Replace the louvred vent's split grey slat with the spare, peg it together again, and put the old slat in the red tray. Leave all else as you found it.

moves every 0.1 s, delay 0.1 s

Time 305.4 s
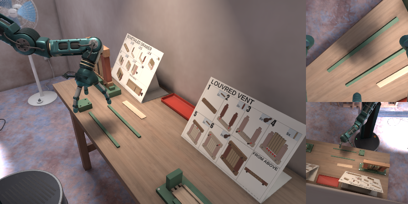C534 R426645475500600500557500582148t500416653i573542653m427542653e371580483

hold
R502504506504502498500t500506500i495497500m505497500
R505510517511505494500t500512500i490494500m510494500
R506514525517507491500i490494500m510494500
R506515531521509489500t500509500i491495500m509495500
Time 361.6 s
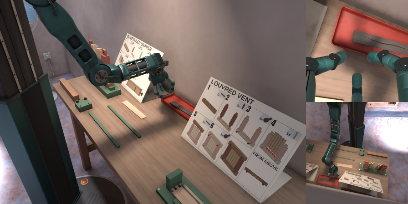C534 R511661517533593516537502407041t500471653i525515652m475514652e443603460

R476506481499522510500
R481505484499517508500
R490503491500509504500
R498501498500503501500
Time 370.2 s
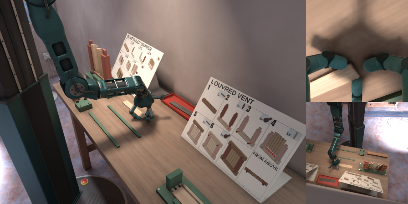C534 R486685494501600499460499408032t500474637i518510634m477514637e422610448

R499480502505499504500
R498474504509499507500
R498470507512499510500
R498468510514498511500
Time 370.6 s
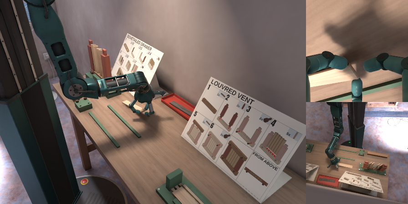C534 R485676495493599509461506408032t500474637i518510634m477514637e422610447

R496469513514497511500
R494470516514496512500
R494471518514496512500
R492474519511496510500
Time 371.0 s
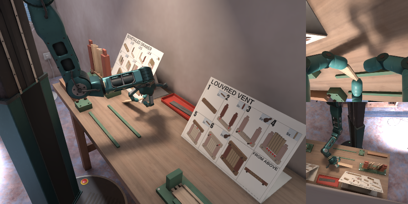C534 R482662502476593528463518409032t500474637i518510634m476514637e426609447

R490475520507495506500
R488477520498495499500
R488478519491496492500
R487478520488497488500
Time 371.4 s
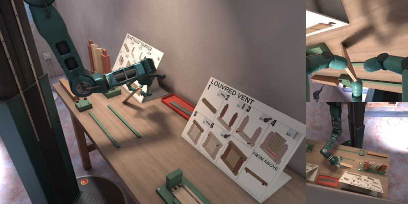C534 R478652510471591530468521407032t500474637i518510634m476514637e429609449

R486478520488497487500
R485479520488497487500
R484480520488496488500
R482481520488496488500
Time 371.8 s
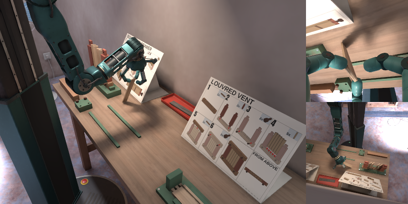C534 R472644518488599512475509403032t500474637i518510634m477514637e427609453

R481482521488496487500
R480483521488496487500
R479483520488496487500
R479484519489497486500
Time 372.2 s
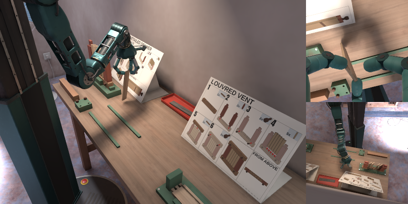C534 R465636526506600494481495402032t500474637i518510634m477514637e426607461

R480486518490497487500
R486492512494498492500
hold
hold
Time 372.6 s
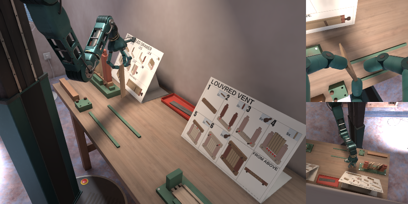C534 R458632532522596483483486402032t500474637i518510634m477514637e423605470

R501500499500500500500
hold
hold
R501500502498492502500
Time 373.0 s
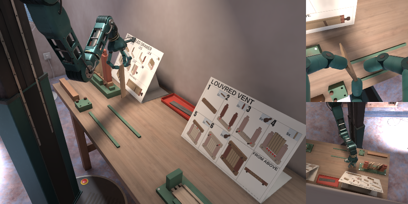C534 R459632532522596483483486402032t500474637i518510634m477514637e423605470

R502499504496485503500
R503499505496481503500
R503499505496481503500
R502500504497481503500
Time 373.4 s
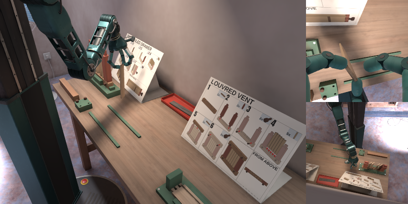C534 R460631533522596483505481402032t500474637i518510634m477514637e425604472

R501500504498481503500
R502499504498481502500
R502499505499481501500
R502499505502481501500
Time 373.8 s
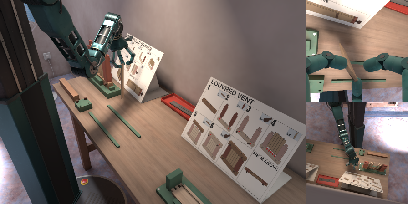C534 R460631535524596486532478408032t500474637i518510634m477514637e427603474

R502499505504482500500
R502498505507482499500
R502498505508484498500
R501498503505490499500
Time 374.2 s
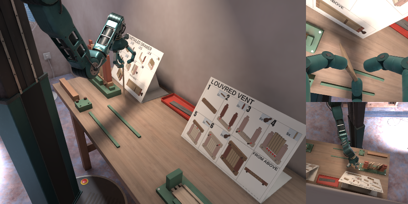C534 R461631538526596499556484418032t500474637i518510634m477514637e428603473

hold
R500500500500500500500
hold
R500500500
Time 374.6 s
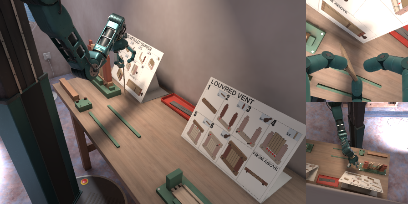C534 R461630539527596504560486421032t500474637i518510634m477514637e428604472

R500495500e500495500
R500486500e500487500
R500478500e500480500
R500476500e500478500
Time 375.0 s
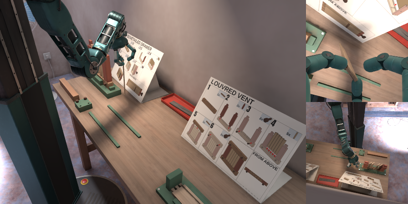C534 R461627539527596504560486421032t500474637i518510634m477514637e428601472

R500477500e500478500
R500482500e499480498
R500491500e499488498
hold
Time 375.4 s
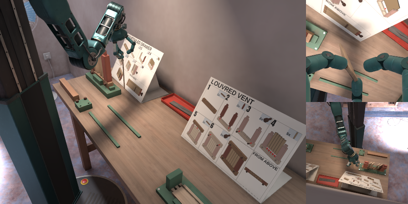C534 R461618539527596504560486421032t500474637i518510634m477514637e428592472

hold
hold
hold
R501498514499494499500t500504498m506498498
R501497529497488499500m506498498
